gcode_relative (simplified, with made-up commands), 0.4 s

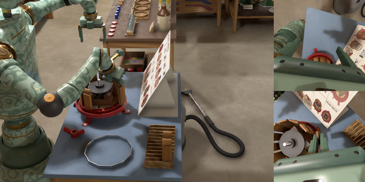R 542 -134 1010, 33 41 -85, 79 -61 2, 8. L 407 243 1056, 0 0 -100, 99 -11 0, 110. Base. Camera 602 -1648 1915, 1 85 -53, 100 -4 -4

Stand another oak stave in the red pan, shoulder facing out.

T1 G91 G1 X-22.8 Y18.7 Z-6.0 A0.4 B0.2 C0.2 S0.0
